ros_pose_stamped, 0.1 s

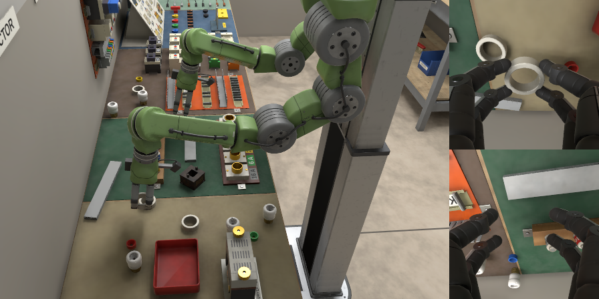R 427 -219 82, 21 -3 -98, 11 99 -1, 59, tips 19 -38 147, 18 37 146, -18 38 147, -18 -38 146. L 535 224 84, 16 1 -99, -1 100 0, 31, tips 19 24 146, 18 -23 146, -18 -22 146, -18 23 146. Base. Camera 392 1032 927, -7 -76 -64, -100 8 2
right_pose: {position: {x: 0.4271, y: -0.2192, z: 0.0819}, orientation: {x: 0.054, y: 0.993, z: -0.011, w: 0.104}}
right_gripper: {position: 0.0590}
right_thumb: {thumb_x: 0.0189, thumb_y: -0.0376, thumb_z: 0.1468}
right_index: {index_x: 0.0184, index_y: 0.0374, index_z: 0.1461}
right_middle: {middle_x: -0.0184, middle_y: 0.0377, middle_z: 0.1469}
right_ring: {ring_x: -0.0184, ring_y: -0.0376, ring_z: 0.1462}
left_pose: {position: {x: 0.5348, y: 0.2238, z: 0.0836}, orientation: {x: -0.003, y: 0.997, z: 0.002, w: 0.079}}
left_gripper: {position: 0.0311}
left_thumb: {thumb_x: 0.0186, thumb_y: 0.0245, thumb_z: 0.1461}
left_index: {index_x: 0.0184, index_y: -0.0226, index_z: 0.1459}
left_middle: {middle_x: -0.0184, middle_y: -0.0225, middle_z: 0.1459}
left_ring: {ring_x: -0.0184, ring_y: 0.0228, ring_z: 0.1458}
base: {forward: 0.0000, left: 0.0000, turn_left: 0.000}

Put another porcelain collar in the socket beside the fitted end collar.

right_pose: {position: {x: 0.4690, y: -0.2510, z: 0.0813}, orientation: {x: 0.069, y: 0.990, z: -0.017, w: 0.119}}
right_gripper: {position: 0.0598}
right_thumb: {thumb_x: 0.0189, thumb_y: -0.0375, thumb_z: 0.1469}
right_index: {index_x: 0.0184, index_y: 0.0375, index_z: 0.1461}
right_middle: {middle_x: -0.0184, middle_y: 0.0375, middle_z: 0.1470}
right_ring: {ring_x: -0.0184, ring_y: -0.0380, ring_z: 0.1462}
left_pose: {position: {x: 0.4907, y: 0.1876, z: 0.0819}, orientation: {x: -0.002, y: 0.997, z: 0.001, w: 0.074}}
left_gripper: {position: 0.0163}
left_thumb: {thumb_x: 0.0188, thumb_y: 0.0148, thumb_z: 0.1432}
left_index: {index_x: 0.0184, index_y: -0.0093, index_z: 0.1416}
left_middle: {middle_x: -0.0184, middle_y: -0.0095, middle_z: 0.1419}
left_ring: {ring_x: -0.0184, ring_y: 0.0095, ring_z: 0.1417}
base: {forward: -0.0002, left: -0.0002, turn_left: 0.000}
